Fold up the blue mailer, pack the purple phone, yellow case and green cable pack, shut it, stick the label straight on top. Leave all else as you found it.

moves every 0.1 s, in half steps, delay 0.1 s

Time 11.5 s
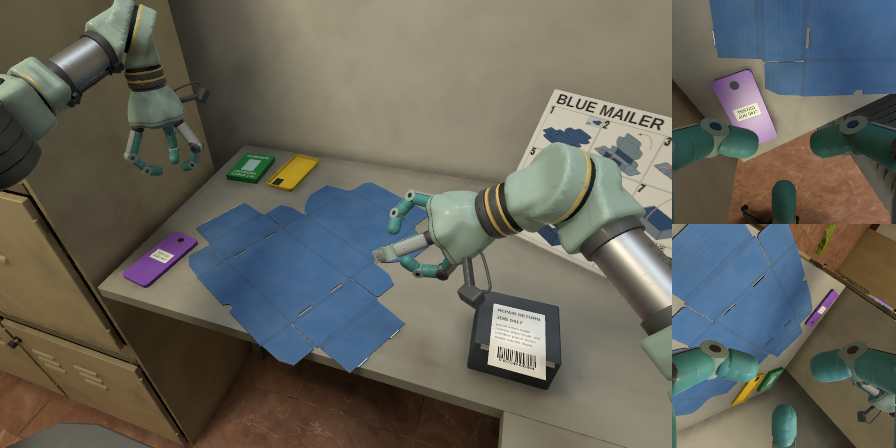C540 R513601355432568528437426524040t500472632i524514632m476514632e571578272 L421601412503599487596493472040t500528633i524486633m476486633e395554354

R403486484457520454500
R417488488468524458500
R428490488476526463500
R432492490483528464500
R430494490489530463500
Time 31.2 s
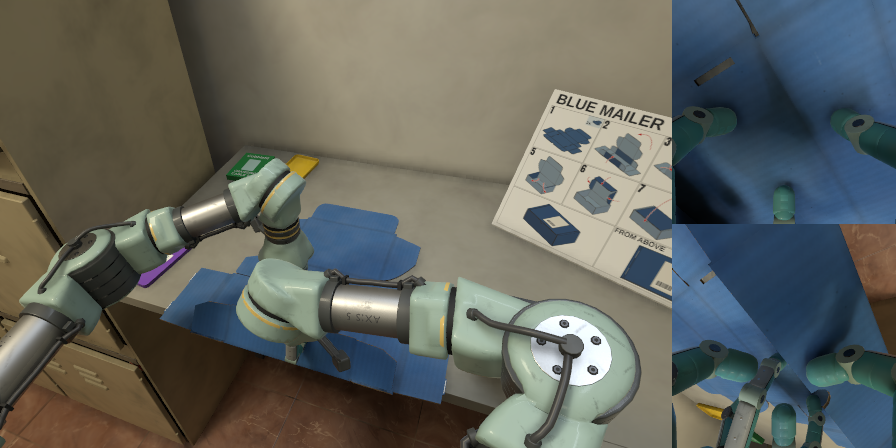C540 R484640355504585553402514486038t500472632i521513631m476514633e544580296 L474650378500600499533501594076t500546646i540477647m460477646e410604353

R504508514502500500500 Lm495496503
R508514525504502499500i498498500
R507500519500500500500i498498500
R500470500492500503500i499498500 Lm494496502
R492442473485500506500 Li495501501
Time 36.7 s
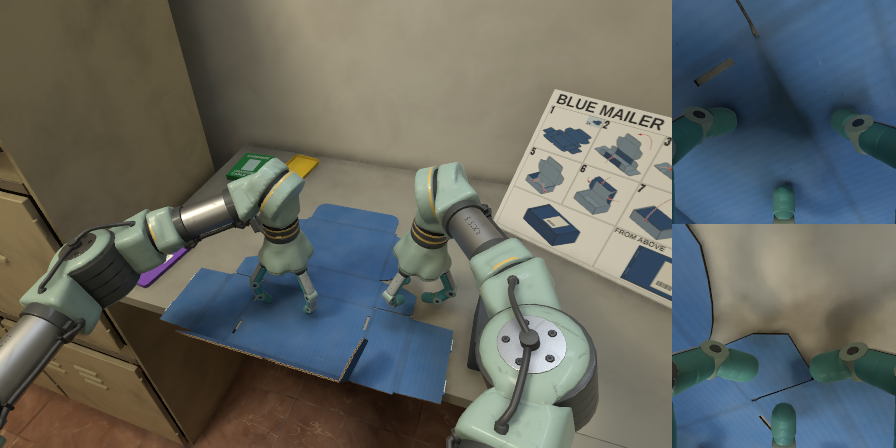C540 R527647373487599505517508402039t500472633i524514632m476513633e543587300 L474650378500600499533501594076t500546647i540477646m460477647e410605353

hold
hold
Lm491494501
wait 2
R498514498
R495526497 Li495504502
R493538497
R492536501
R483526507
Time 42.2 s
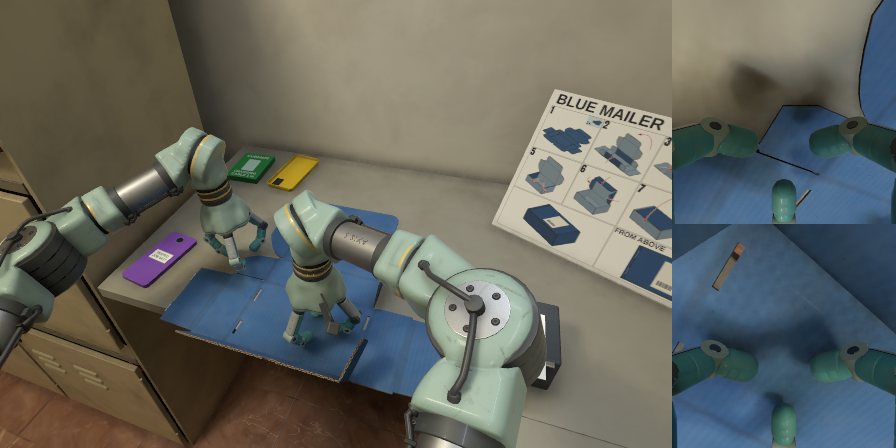C540 R487651359500600500402500520039t500472633i524514633m476513633e532580304 L447647400513599495575493565040t500528633i524486633m476486633e388602356

hold
hold
L501498496
R500496498
R501494496
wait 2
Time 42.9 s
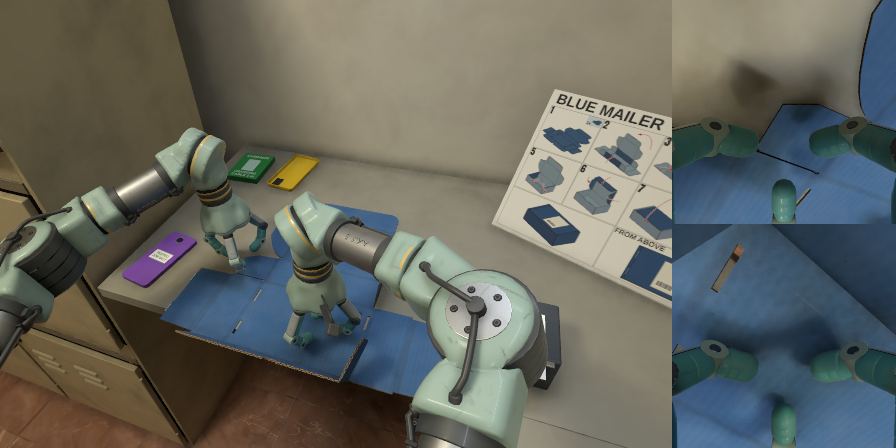C540 R487651359500600500402500520039t500472633i524514633m476513633e532580304 L447647400513599495575493565040t500528633i524486633m476486633e388602356

R500498498
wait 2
R500512498
R500524498
R501536496
R502536498
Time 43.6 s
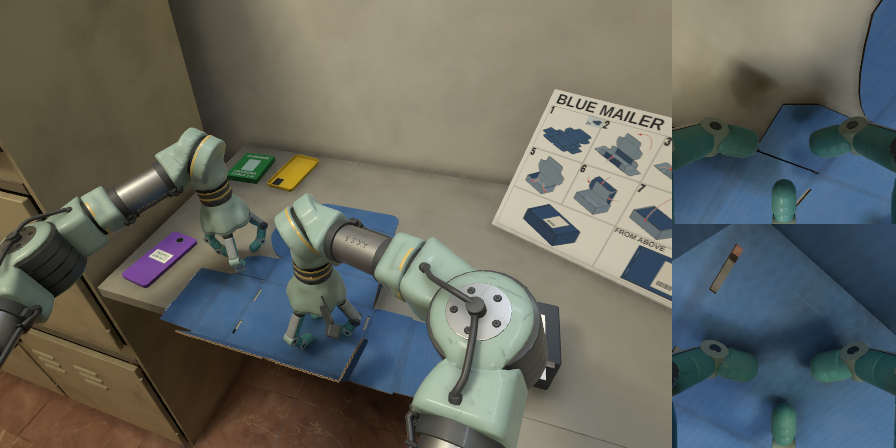C540 R487653359500600500402500520039t500472633i524514632m477513632e532582305 L447647400513599495575493565040t500528633i524486633m476486633e388602356

R501532496500502500500
Rm499501501
Ri501501502
Rt500502501i497499501m503498500
Rt500505500i494496499m507496498
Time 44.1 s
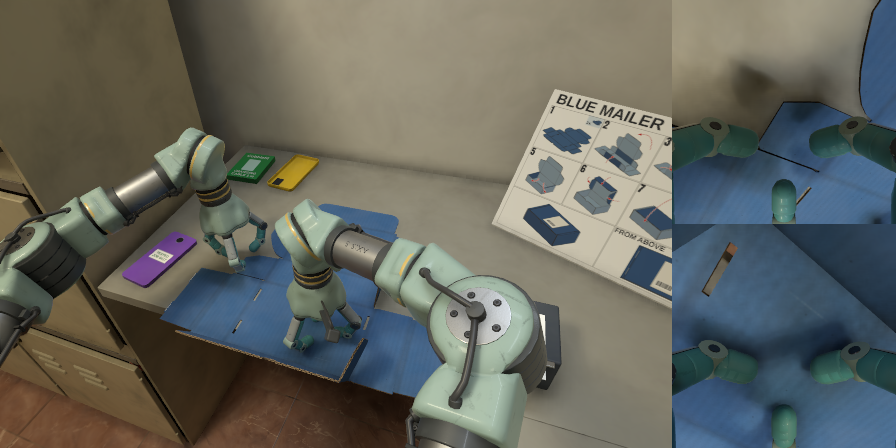C540 R487654359500600501402500521039t500472630i524514630m477514631e532583305 L447647400513599496575493565040t500528633i524486633m476486633e388602356

Rt500508499i489494497m511494496
Rt500507499
Rt500503502i497498501m502499501 L500500500
Rt500498504i502501503m496502503 L502512500
Rt500497505i505503505m494503505 L504524499
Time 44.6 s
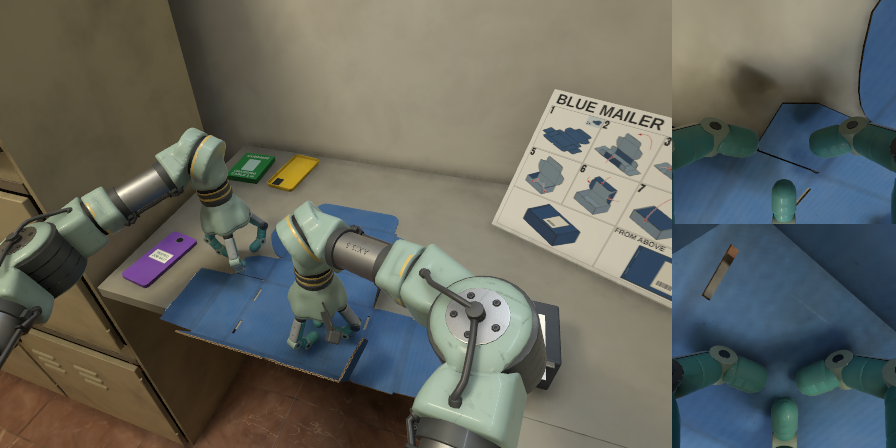C540 R488655358501600501402500521020t500479627i515509626m486508627e532583305 L447647400513599496575493565040t500528633i524486633m476486633e388602356

Rt500496505i506503505m493504505 L506534499
Rt500495505m493504505 L508534497
Ri507504505m492504505 L517524493
Rt500495505 L525510490
Rt500495505i507505505 L525490490
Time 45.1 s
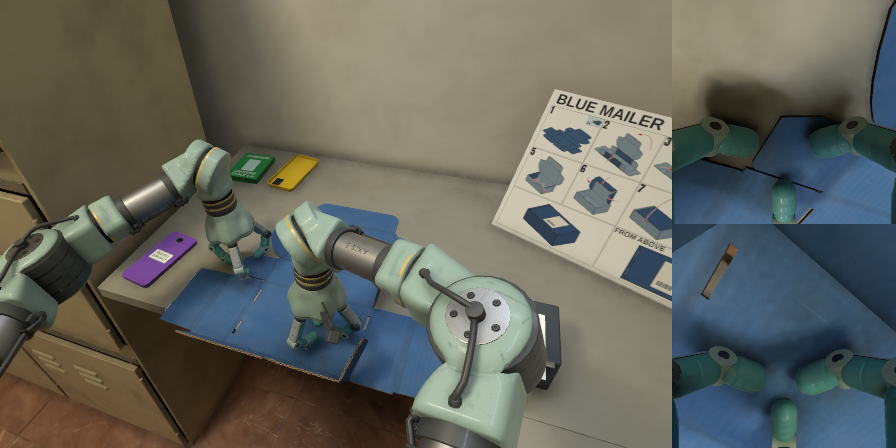C540 R487655358500600501402500521022t500478627i515508627m485509627e532583305 L448653400513599495575493565039t500528633i524486633m476486633e389606356

Rt500495505i507505505m493505505 L517478493502500500500
L513466494506500497500i498501500
L513458494510500497500
L519452491513500494500i494503498
Rt500495505 L529450488515500494500i493504497
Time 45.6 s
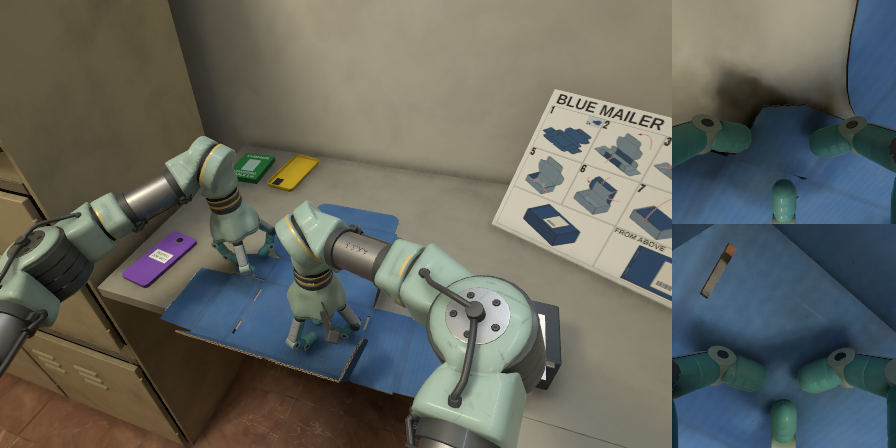C540 R487654359500600501402500521024t500478627i517509627m483509628e532583305 L451648399514599499575490565043t500528633i529483635m476486633e389603356

L538450484515500494500i492505496
L546456481514500496500i490506496
Rt500495505i506504505m494504505 L555464478510500497500i489507495
L561474477506500497500i489507496
L567488476i490506498
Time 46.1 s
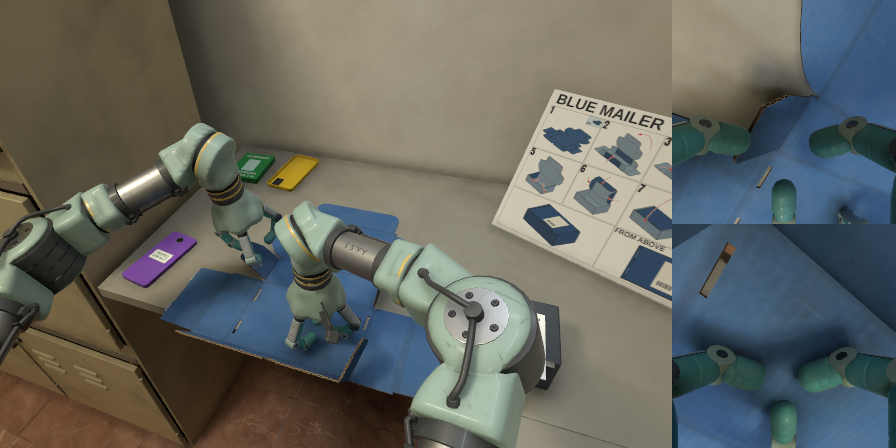C540 R487654359501600501402500521026t500477628i518510627m482510628e532583305 L458638396517598509574481564040t500528633i525486630m476486633e392599355

L565500476499500496500e550512499
L563510477496502488500i499500503
L561522477491502481500i502499504
L558534481485504466500i504497505
L553544486481504454500t500501500i506496505
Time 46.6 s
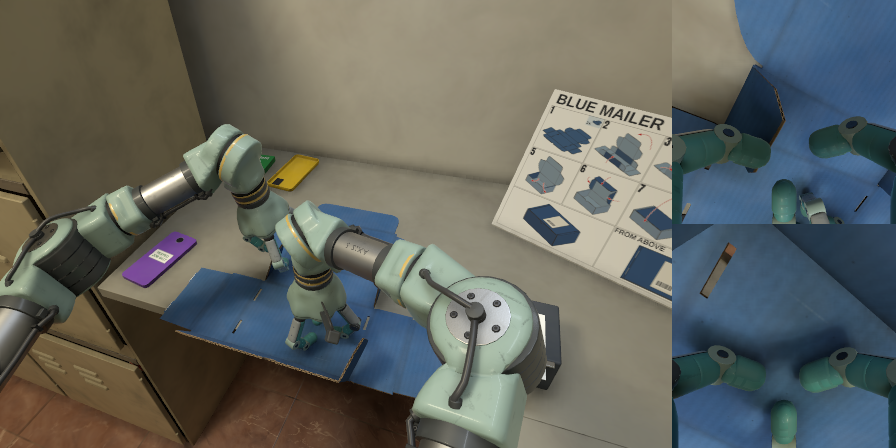C540 R487654358500600501402500521026t500478628i518510627m482510628e532583305 L472639391524597507574477564034t500527633i517491629m476486633e400604355

L540548494483504450500i506496503
L526544498486502458500i506497502
L502516502495500482500
L481484505503498508500t500494500i496503500m504502500
L462462506510498525500m505503500
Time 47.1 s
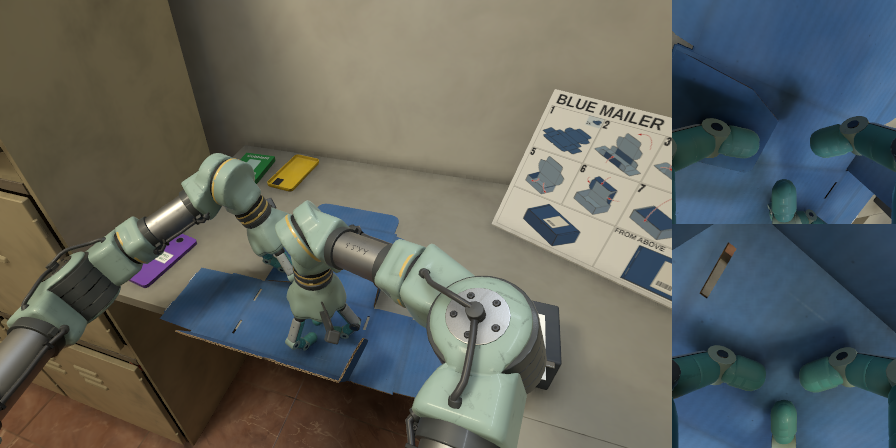C540 R487654359500600501402500521026t500478628i518510627m482510628e532583305 L479647390548588497567465565040t500528633i524486634m476486633e395616355

L450462505513498530500t500495500i495503499
L442474505512498529500t500497500i497502499m504502500
L440486503514496526500t500497500i496502500m504502500
L446494502513496520500t500497500
L454498503513498518500t500501499i499500499m501501499
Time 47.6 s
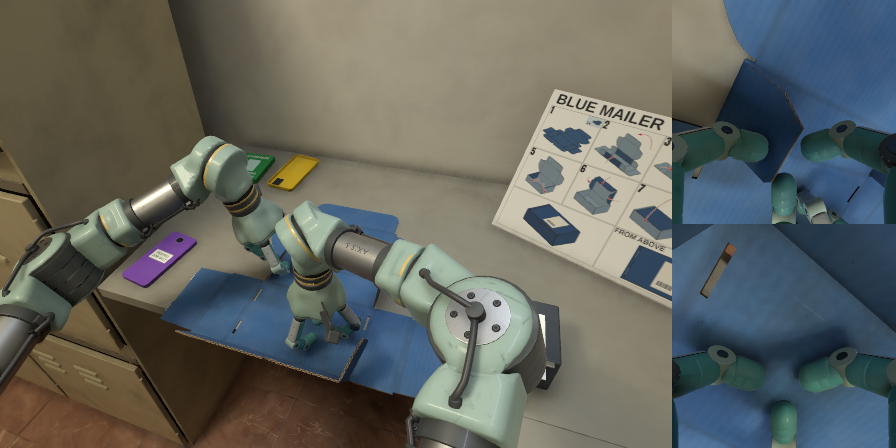C540 R487654358500600501402500521026t500478628i518510627m482510628e532583305 L468641392530595507572473564024t500520633i517490633m483490633e391606356

L464502503512498514500t500497498i494503497m506504497
L470504502512498514500t500493496i489506493m511506493
L480502501t500496501i497502501m504502501
L490500499t500498502i499501503m501501503
Lt500498502i504498503m496497503
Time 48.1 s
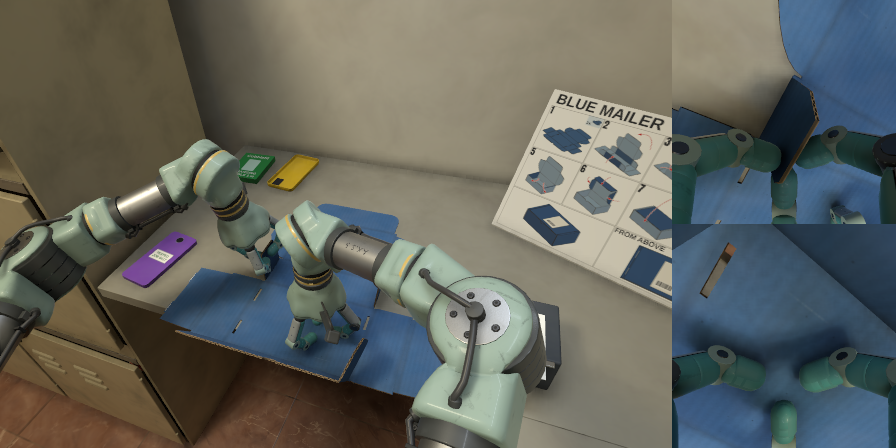C540 R487654358500600501402500521026t500478628i518510627m482510628e532583305 L460641393521597515573475563010t500515631i510494631m490494631e387604356

Lt500496501m497498501
Lt500495500
Lt500495500i501499500
Lt500495500
Lt500495500
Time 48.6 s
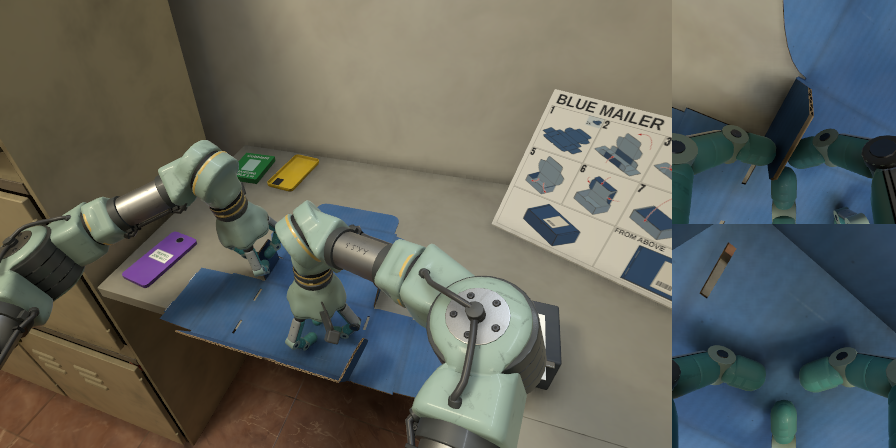C540 R487654358500600501402500521026t500478628i518510627m482510628e532583305 L460642393520597515574475563011t500509633i514492632m486492633e387604356

Lt500497500i499500500m501501500
Lt500494495i490506493m510506493
Lt500498500i497502500m503502500
Lt500501501i501499501m503502501
Lm502501502
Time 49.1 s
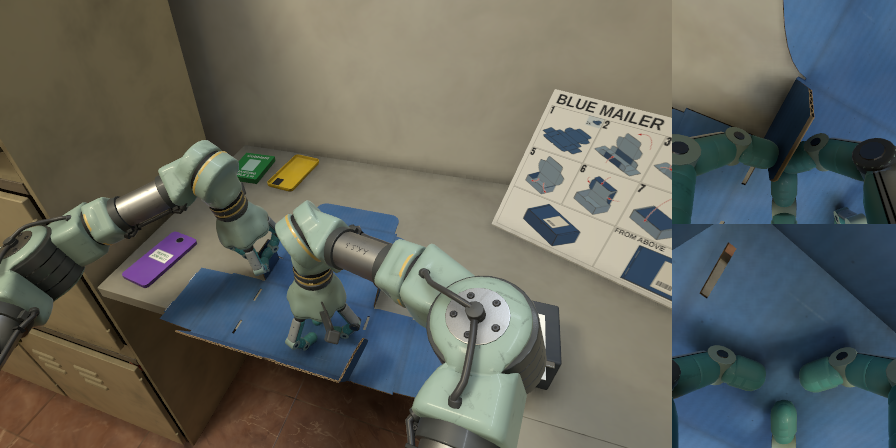C540 R487654358500600501402500521026t500478628i518510627m482510628e532583305 L460642393520597515574475563004t500505632i512493632m491495631e387604356

Lm504502501
Lm504502500
Lm505503500
Lt500492494i490506493m510505492
Lt500485488i481511485m518510482
Lt500481483i477513478m522513474
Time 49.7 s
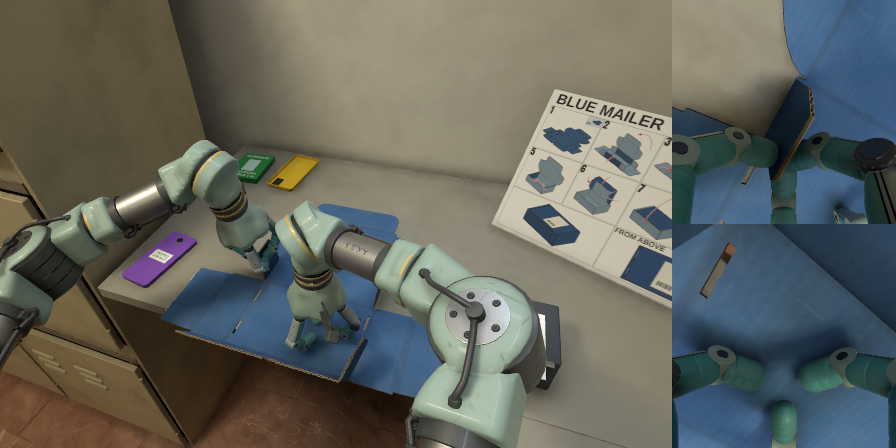C540 R487654359500600501402500521026t500478628i518510627m482510628e532583305 L460642393520597515574475563001t500505632i511494631m494496633e387604356

Li478513479
Lm521513476
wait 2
L496496486502500500500
L492496473504498499500
L488496459506498497500e474516500
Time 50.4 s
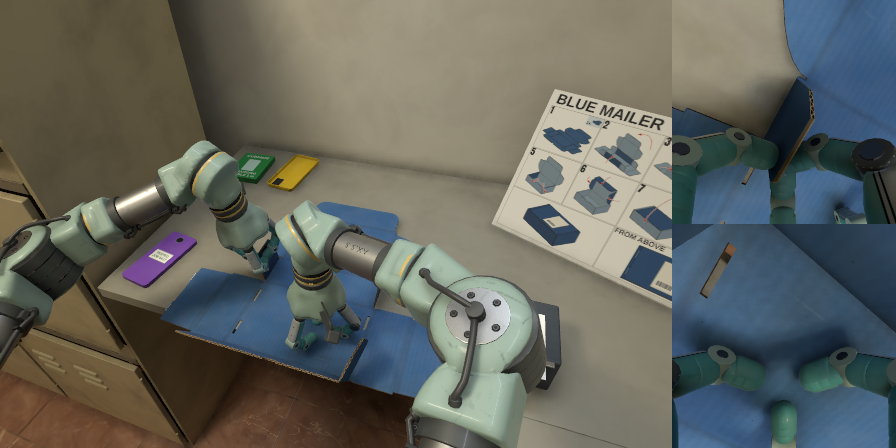C540 R487654358500600501402500521026t500478628i518510627m482510628e532583305 L460642392520597516574474563000t500505632i511493631m495496633e387604356

L487500451508496497500
L490508447509492495500
L492518443511484494500i478512480
L499530439511472494500
L506540443512458496500
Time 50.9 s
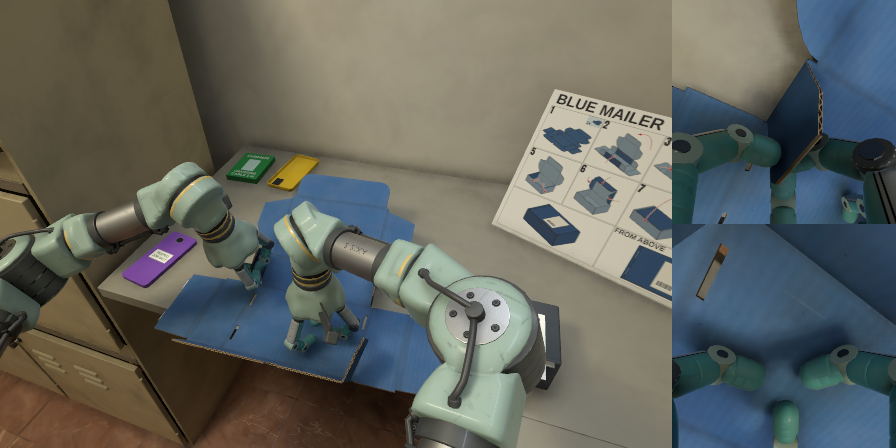C540 R487654358500600501402500521027t500478628i519509628m483511628e532583305 L457642382522594527567465566000t500505632i513496631m495496632e379609355

L519548453512440496500e527504504
Re499516506 L527550466512430496500t500482485e547482503
L527548478510440497500e547476503
L516546487508458499500e539490502
L507544495504478501500e520504501
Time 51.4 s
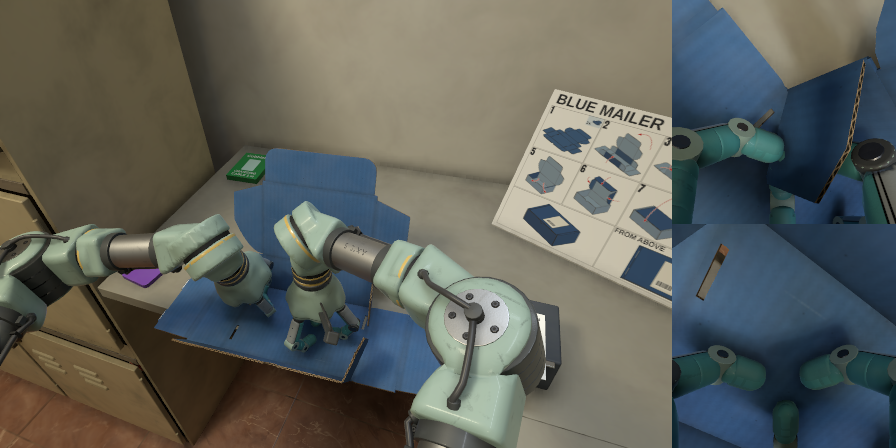C540 R487654358500600501402500521027t500478628i519509628m483511628e532583305 L460650376509590542535457583001t500504632i515499629m495496632e386606356

L502540498502488502500e510504501
L500542500502494502500e508510501
L498544502501496504500i475506483e504510499
L498546502501498504500e506516501
Le504518499
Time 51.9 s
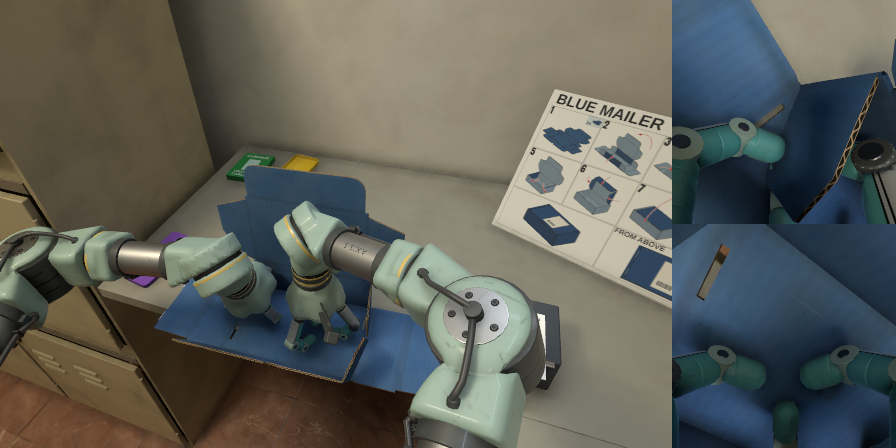C540 R487654358500600501402500521027t500478628i519509628m483511628e532583306 L461652375507589545530455584001t500504632i515500629m495496632e387604356

R504524501
hold
hold
hold
R504510501
R504494501t500493504i506505504m492503504
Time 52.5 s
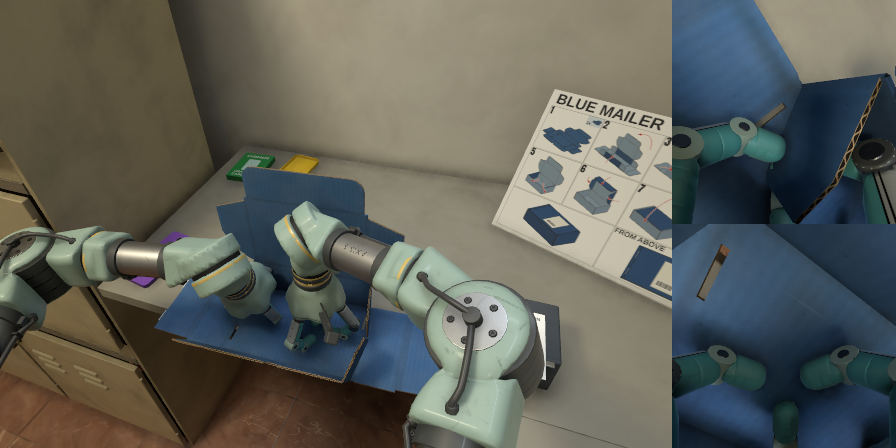C540 R487654358500600501402500521027t500478628i519510628m482511628e532584305 L461652375508589545529455584001t500505632i515501629m495497632e387604356

R504470501t500492504i507506504m491504504
R502444502t500493503i507504503
R502408500m496502501
R504384497t500501501i499499501m501499501
R520386485505500505500t500500501i496498499m504498499 L496542501501496508500
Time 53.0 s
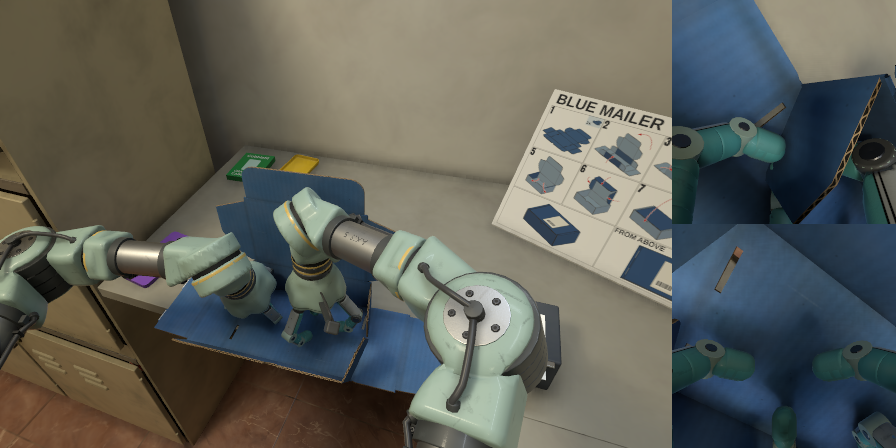C540 R487644358500600501402500521045t500469633i527515632m474515632e530576303 L461652375508589544530455585001t500505632i515500629m496497632e386604356

R538406470510502511500t500507497i488494494m512493494 L494542499501494508500e508506501
R565442450515504516500t500503499i498499499m502499499 L491542495501492508500e508502501
R585470435519506519500t500501500i503502502m497501502 L491542491501492508500e508500501
R596488427522506523500t500498501 L488542490501492508500e506500501
R600494425524506525500 L488542488e510502501
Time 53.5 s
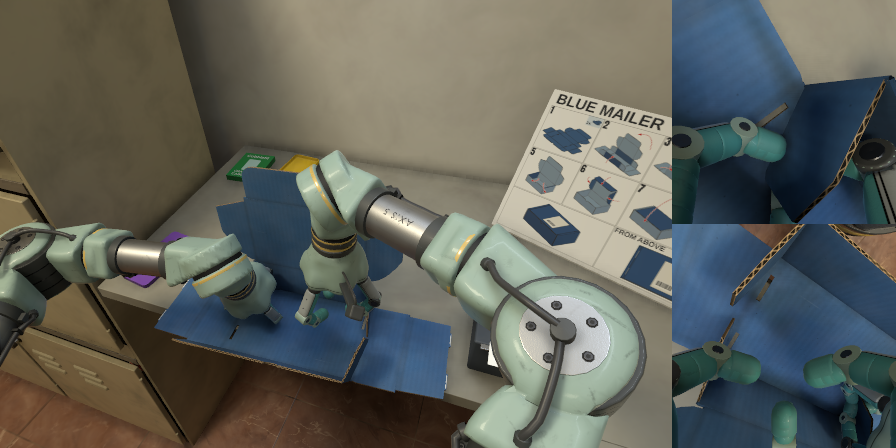C540 R498629350491599510403489522036t500473632i522513632m478513632e550571287 L460652375507589545526455585001t500505632i515501629m495497632e387601356

R598494423524506525500 Le508506501
R598496425522506525500 L488542490499498508500
R595512429520506523500 L490542489499498508500i474504482
R592538436515504518500
R582572450510502511500
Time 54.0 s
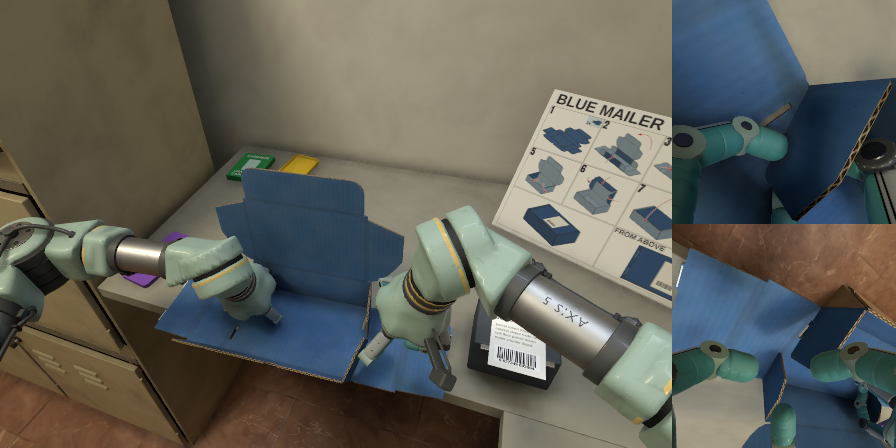C540 R518629335475593527408468523040t500472632i524514632m476513633e574583258 L460653374506589545524455586002t500506632i515502630m495498632e387600355

R569594463
R553594476500500502500
R538578482
R523548491
hold
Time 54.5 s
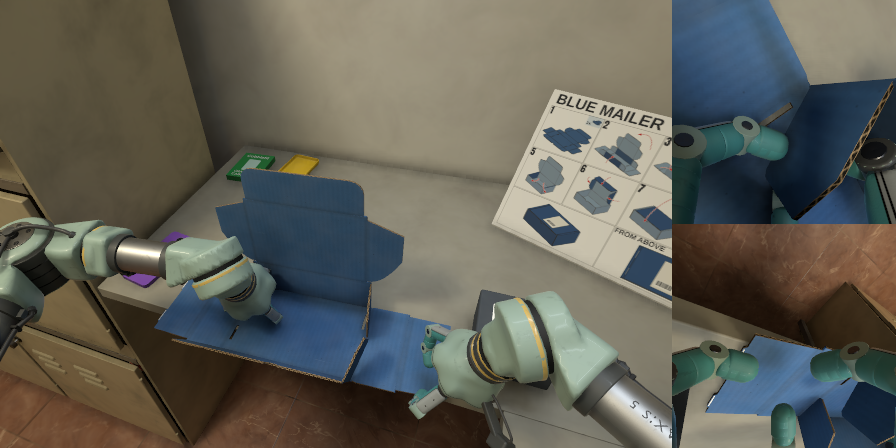C540 R531645328471591530409464522040t500472632i524514632m476513633e579594248 L460653374506589545524455586002t500506632i515503630m495498632e387600355

hold
hold
R498498500
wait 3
R496498503
hold
hold
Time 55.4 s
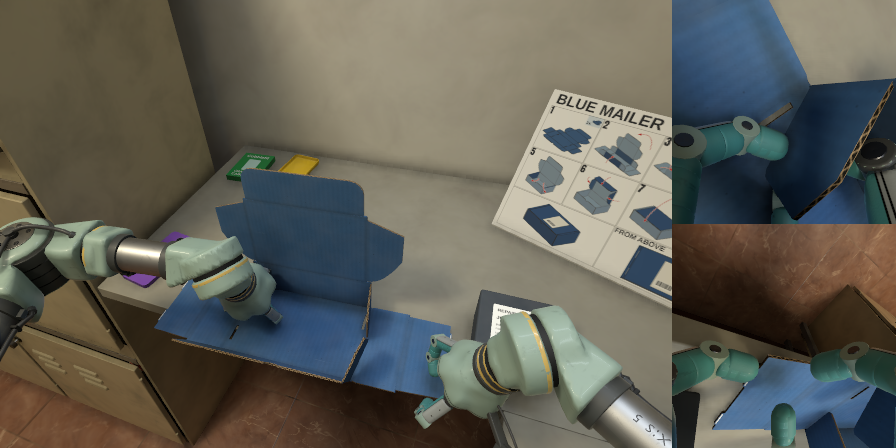C540 R532648328471591530409464522040t500472632i524514632m476513633e580595247 L460653374506589545524455586002t500506632i515503630m495498632e387600355

hold
hold
R494514503
R492528503
R490540503
R490538503
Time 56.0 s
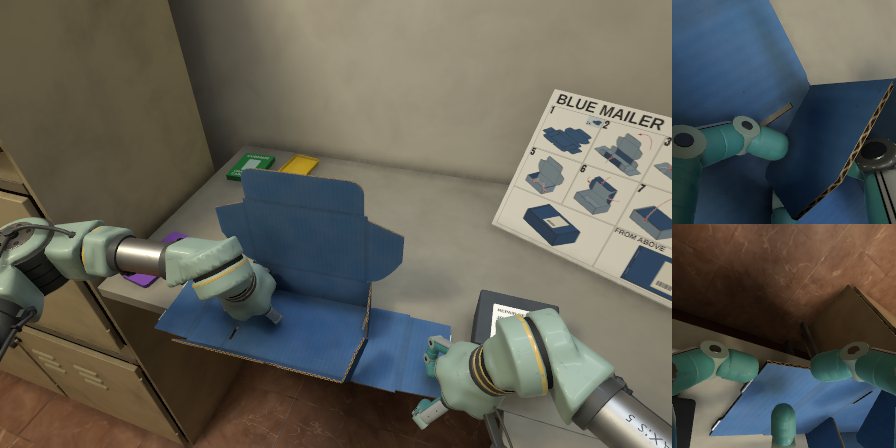C540 R531652328472591530409464523040t500472632i524514632m476513633e580597248 L460653374506589545524455586002t500506632i515503630m495498632e387600355

R483524507e496506517
R475512508e496498517
R469502509m500501500e492492525
R469498509
R473482510500498500500
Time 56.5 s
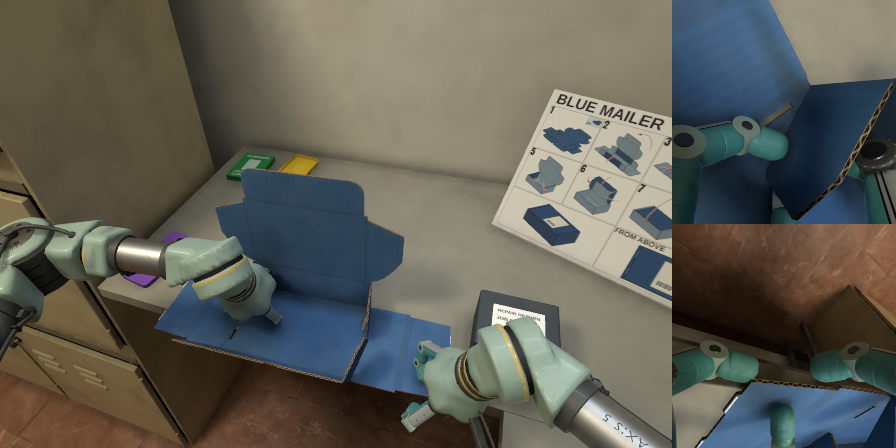C540 R527655330472591530409464522040t500472632i524514633m476513632e579597252 L460653374506589545524455586002t500506632i515503630m495498632e387600355

R479462511502494498500t500496500i503502500m495504501
R477438509511478490500t500496501i504502501m495503502
R470424504517460479500m496502501
R461422498526442470500t500494505i505503505m495503505
R456424490531430465500t500494505
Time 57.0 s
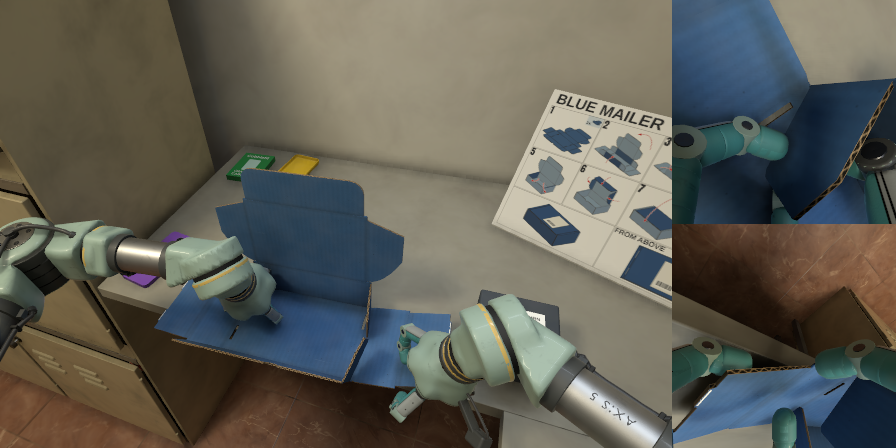C540 R523645331473591532405470507049t500467634i528516633m472516633e577593254 L460653374506589545524455586002t500506632i515503630m495498632e387600355

R453432485533426461500t500490507i506504508m494503508
R455440480534424459500t500498501i502501503m498501503e488452498
R453450483534426455500t500499503i505503507m495503507
R453460485531426453500t500504498i501500502m499500502
R452470487529428449500t500502502i506503505m495503505
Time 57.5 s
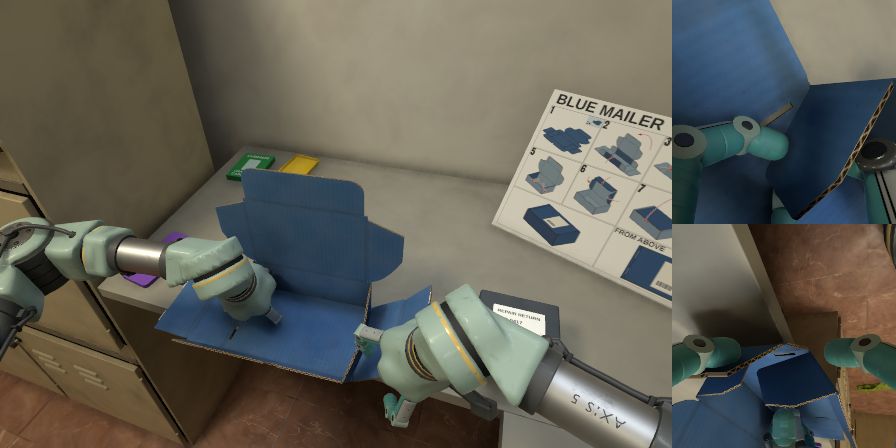C540 R513632328482589543415507448068t500458641i536521644m463521644e574581255 L460653374506589545524455586002t500506632i515503630m495498632e387600355

R452476489527428448500t500505499i501500502m499500502
R450486493526430446500t500498502i506504502m494504502
R449498495524430444500t500501502i500500501m500500501
R452508501520432442500t500492503i506504501m494504501e456450545
R456514504517434439500t500492503
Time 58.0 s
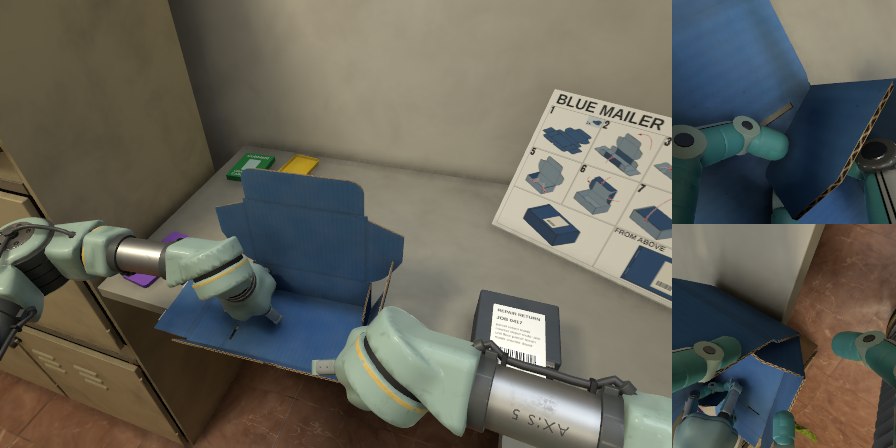C540 R503630326492585552461545420076t500457644i541524647m459524647e568572261 L460653374506589545524455586002t500506632i515503630m495498632e387600355

R465516509517436437500t500491502
R471518512514438433500t500494502m498501500
R482524515510442432500t500495501
R488526516506448434500t500501501i498498500m502498500
R493520519505464453500t500507500i493495499m508495499
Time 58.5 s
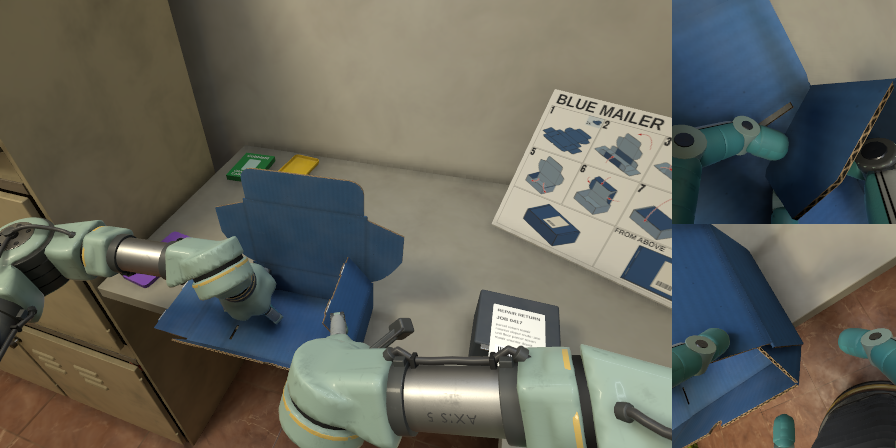C540 R499634329508580559523557421087t500448646i544526647m455526647e555561272 L460653374506589545524455586002t500506632i515503630m495498632e387600355

R495512523504480471500t500516498i482490497m518490497
R498506525502492488500t500526495i471484492m529484492e479492519
R500506526503498493500t500530492i469483488m530483488
R500504528503500495500t500497499i509505500m492505500
R502504528503500495500t500490498i517509500
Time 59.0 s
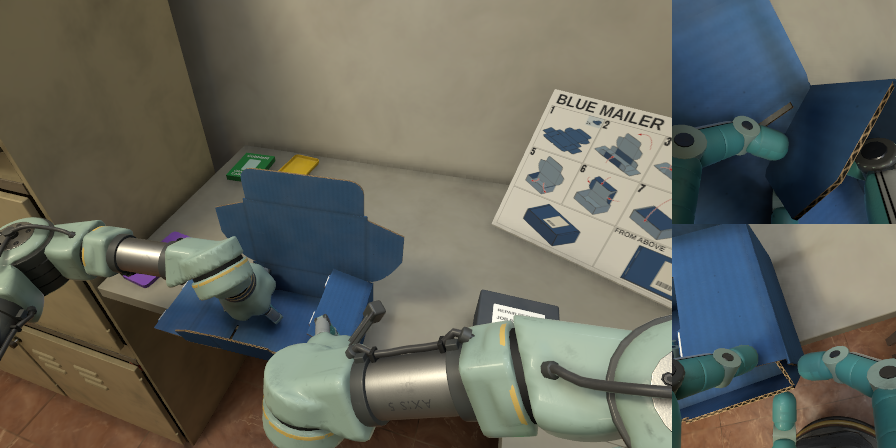C540 R498635334513576563538555426027t500474641i516510639m483511640e550558277 L460653374506589545524455586002t500506632i515503630m495498632e387600355

R502504528503500495500t500489502i499499496m505497495
R500502528501500496500t500497497i505503496m496502495
R498502527495498495500t500501496i505503499m496502497
R498502531485494494500t500504498i504502501m495502502
R500504528467488493500
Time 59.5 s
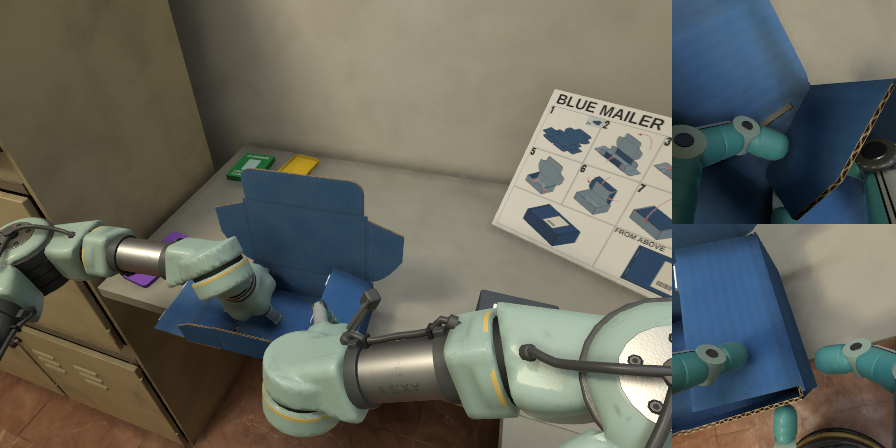C540 R498636340514577563541553426055t500464638i530517639m469519640e548559279 L460653374506589545524455586002t500506632i515503630m495498632e387600355

R500504528452482493500t500503499i496498498m503497500
R498508525443476494500
R497512523439472499500m504497498
R499522518440468503500
R500528514440468507500t500499501
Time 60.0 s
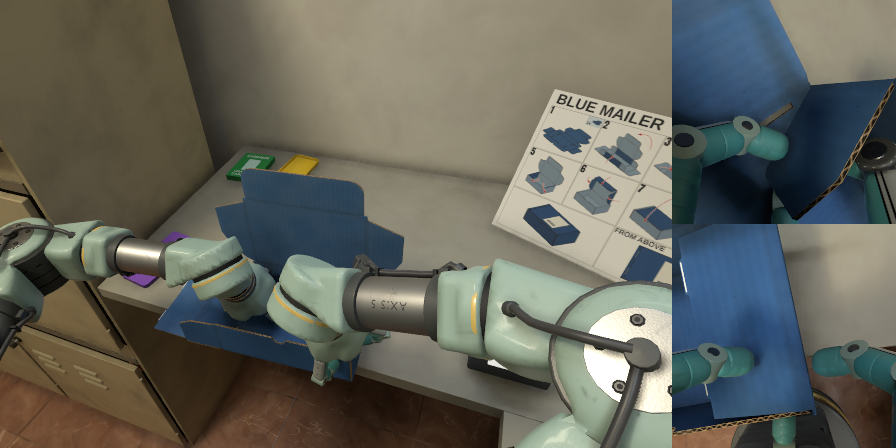C540 R498637343510593535555524420049t500468637i526515637m469518640e545558282 L460653374506589545524455586002t500506632i515503630m495498632e387600355

R499538508449470510500
R499542506459474508500
R500536502475482506500t500501501i499499500m505498500
Rt500500501i500499500m503499500
R500510500i499498500m504498500
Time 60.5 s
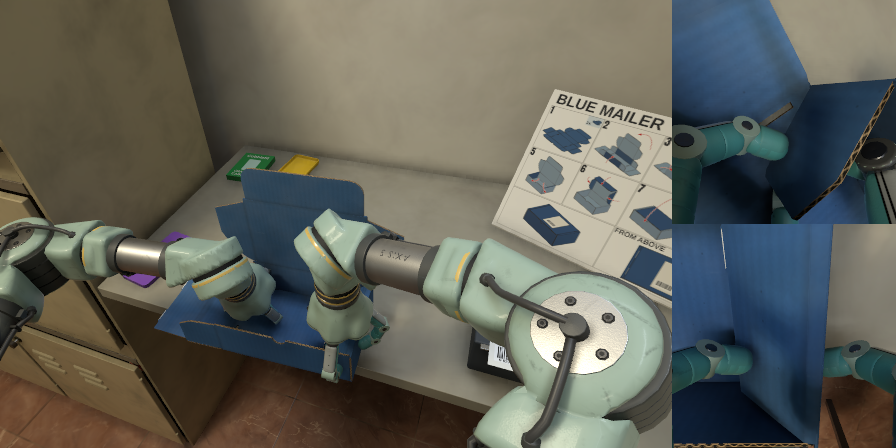C540 R498644343501600506569503428049t500468638i526516637m470517640e542566290 L460653374506589545524455586002t500506632i515503630m495498632e387600355

Rt500501500i498498499m505498499
Rt500504497i496496496m507496496
Ri495496496m508496496
R497506494498500498500t500505496i494496496m508496496
R491510481493500493500i494495497m508496497
R487516470488502490500t500504498i493495497m509496497
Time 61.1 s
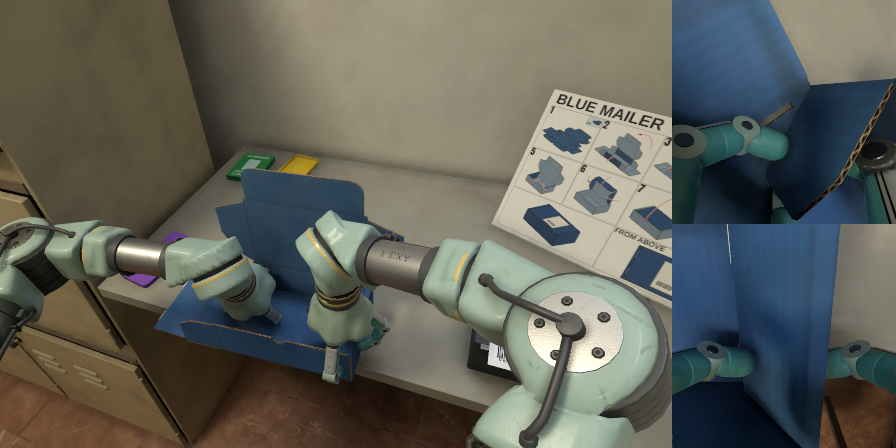C540 R497645343502600505569503428046t500470635i526515635m472516638e541566291 L460653374506589545524455586002t500506632i515503630m495498632e387600355

R487520464486502488500t500504499i491494495m508496496
R489524467488502490500t500506497i487493492m509495491
R495524477493500491500t500512495i483491491m511494491
R498524486t500512495i483490492m510494493
R501522492i485490493
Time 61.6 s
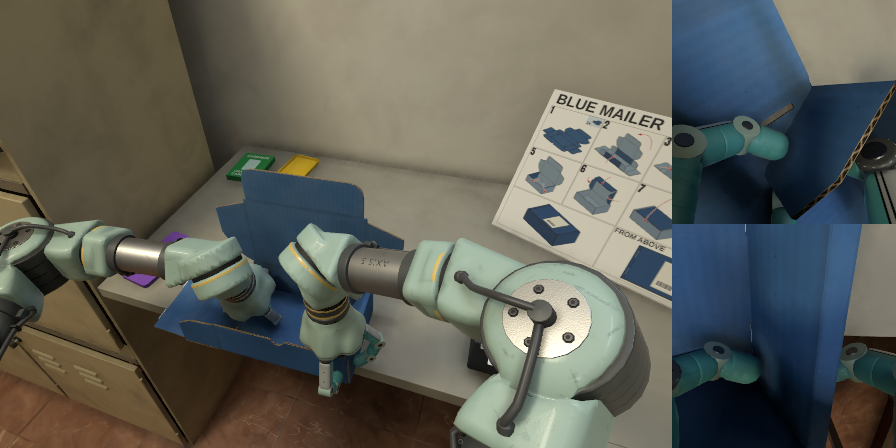C540 R497649337509600499569493428026t500478631i521514632m486508628e538565293 L460653374506589545524455586002t500506632i515503630m495498632e387600355

R503522495499500504500t500507498i485489492
R508522497500502512500i485488491m506497497
R510522499503502520500t500509497m506496497
R514520498504502524500i485488490
R514518500504500528500
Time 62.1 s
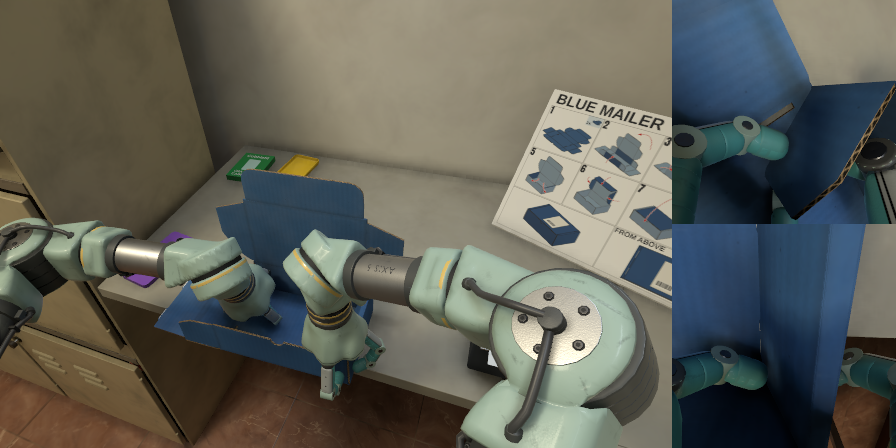C540 R497650337503600501569499428024t500479629i518514631m486507627e544568290 L460653374506589545524455586002t500506632i515503630m495498632e387600355

R514516500504500530500t500510496i485487490m508496496
R516516500506502529500
R516516502506502529500t500511495i484487489m510496495
R516514502504502524500
Rt500513493i484487489m511497494
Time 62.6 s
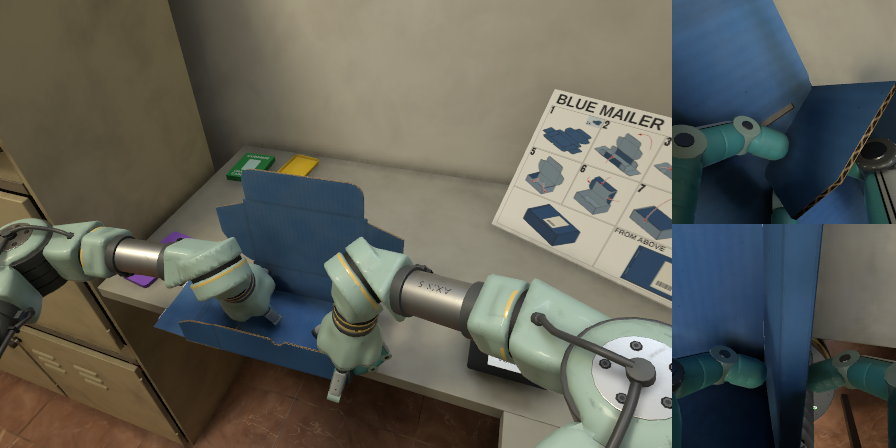C540 R497650337483598507569517429023t500478631i516514630m485505627e555575284 L460653374506589545524455586002t500506632i515503630m495498632e387600355

Rt500514492i484487488m512497493
R511514504498504502500
Rt500515491i483486487m513497492
Rt500516490m514496491
R511514504495504497500i482486486m515496491
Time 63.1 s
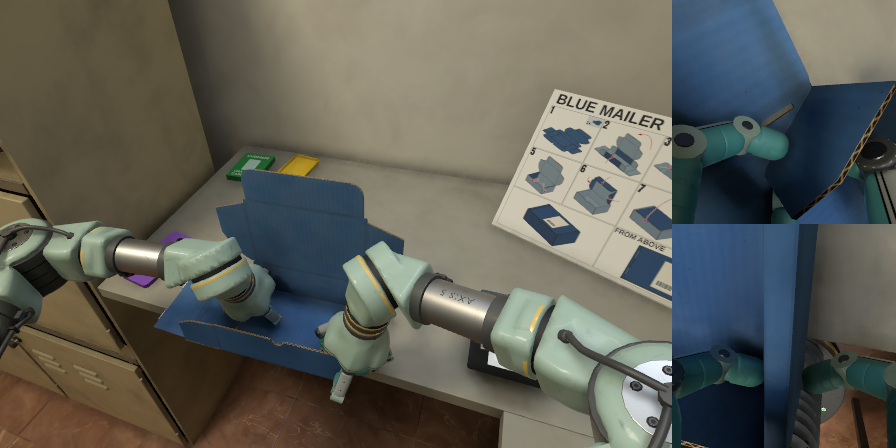C540 R497650337479597508568520430023t500478632i516513630m485504627e556576283 L460653374506589545524455586002t500506632i515503630m495498632e387600355

R511514504494504489500
R511516504491504481500t500517489i481485485m516496490
R511516504491506477500
R511518504490506475500i480484483m516495489
R512518502490506475500
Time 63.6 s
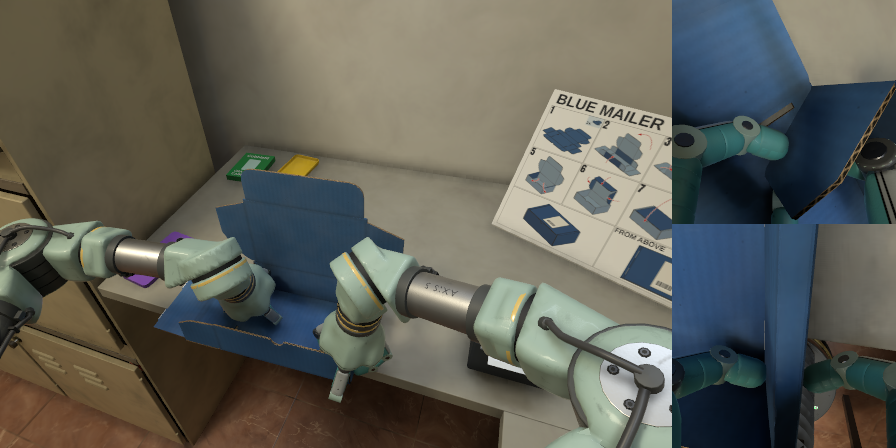C540 R497650337487599505570513429023t500478631i516514631m485505628e552573286 L460653374506589545524455586002t500506632i515503630m495498632e387600355

R512518502490504475500e452478529
R512518502490504475500
R510518502491502479500
hold
Rt500513495
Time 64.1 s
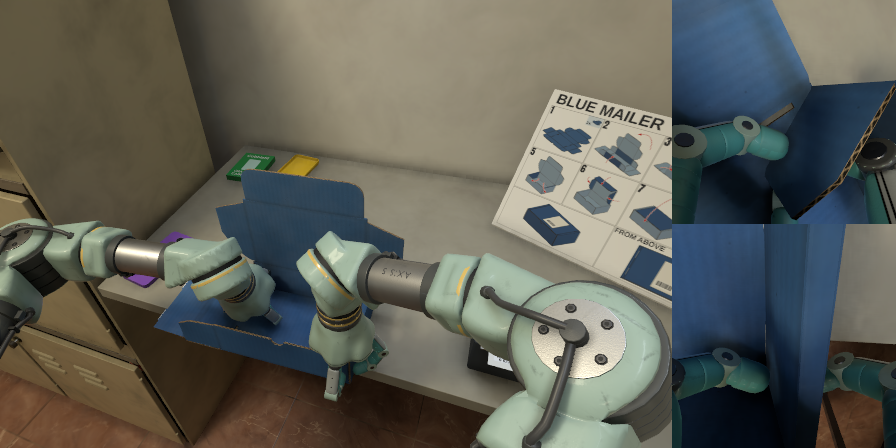C540 R498650337505600500569497428020t500482627i514512631m484505626e542567291 L460653374506589545524455586002t500506632i515503630m495498632e387600355

hold
hold
hold
hold
R508514503i484487485m516494492
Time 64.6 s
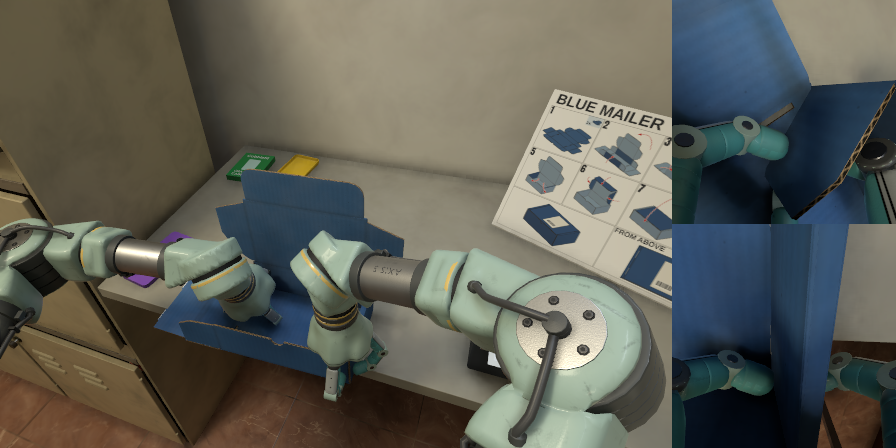C540 R498651337506600499569495428018t500484627i513511630m484504626e541567291 L460653374506589545524455586002t500506632i515503630m495498632e387600355

R507508503500502500500t500505498i491493494m509498497
R502502502501504504500t500499500i499500500m501500500
R498496502501504506500t500498500i501501500m499501500
R494488503501504508500t500499500m500500499
R488480502t500499500i502501500m499500500
R484476500501502506500t500500505i504498502m497507506
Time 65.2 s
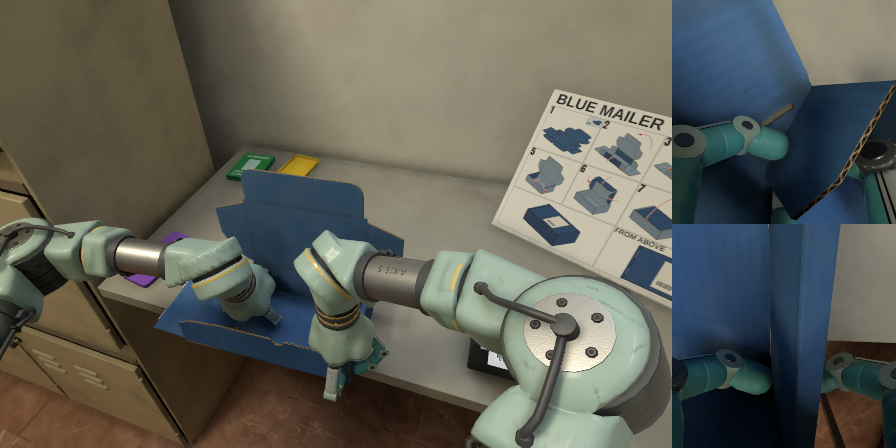C540 R498650337503600500568497427020t500482627i514512631m482505626e543567291 L460653374506589545524455586002t500506632i515503630m495498632e387600355

R486480498500502502500t500501503i497494498m502504503
R487488496500502498500t500504500i491491494m506500500
R489494496499500492500t500501499i492492494m505499498
R487496496497500490500t500495501i498496497m499502501
R487502496497500490500t500483504i509502500m488508504
